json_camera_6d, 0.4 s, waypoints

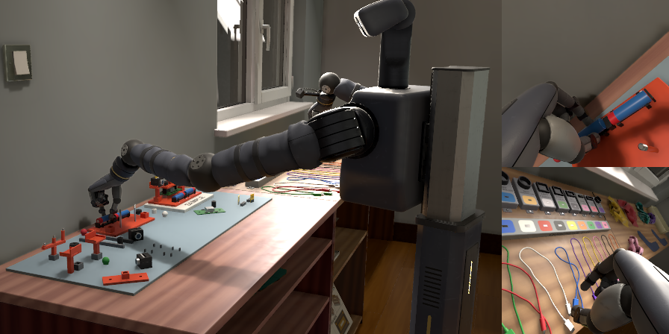R 237 -116 2186, 7 97 24, -27 -22 94, 13, tips 15 27 124, 15 66 126, 7 44 74, -10 40 66, -22 39 60. L -418 139 1749, -6 99 14, 89 12 -44, 3, tips 19 -34 124, 19 -59 125, 6 -45 63, -10 -43 56, -22 -42 51. Base. Camera 551, 2 -98 -21
{"right": {"position": [0.237, -0.116, 2.186], "rotation": [-0.962, 0.128, -0.243, -0.266, -0.218, 0.939], "gripper": 0.013, "thumb": [0.015, 0.027, 0.124], "index": [0.015, 0.066, 0.126], "middle": [0.007, 0.044, 0.074], "ring": [-0.010, 0.040, 0.066], "little": [-0.022, 0.039, 0.060]}, "left": {"position": [-0.418, 0.139, 1.749], "rotation": [0.455, -0.101, 0.885, 0.889, 0.116, -0.444], "gripper": 0.003, "thumb": [0.019, -0.034, 0.124], "index": [0.019, -0.059, 0.125], "middle": [0.006, -0.045, 0.063], "ring": [-0.010, -0.043, 0.056], "little": [-0.022, -0.042, 0.051]}, "base": [0.000, 0.000, 0.000]}

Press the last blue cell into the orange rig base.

{"right": {"position": [0.237, -0.116, 2.186], "rotation": [-0.962, 0.128, -0.243, -0.266, -0.218, 0.939], "gripper": 0.012, "thumb": [0.015, 0.027, 0.124], "index": [0.015, 0.066, 0.126], "middle": [0.006, 0.044, 0.074], "ring": [-0.010, 0.040, 0.066], "little": [-0.021, 0.039, 0.060]}, "left": {"position": [-0.417, 0.148, 1.751], "rotation": [0.455, -0.093, 0.886, 0.889, 0.112, -0.445], "gripper": 0.000, "thumb": [0.021, -0.055, 0.116], "index": [0.020, -0.039, 0.117], "middle": [0.006, -0.045, 0.062], "ring": [-0.011, -0.042, 0.056], "little": [-0.021, -0.041, 0.052]}, "base": [0.000, 0.000, 0.000]}
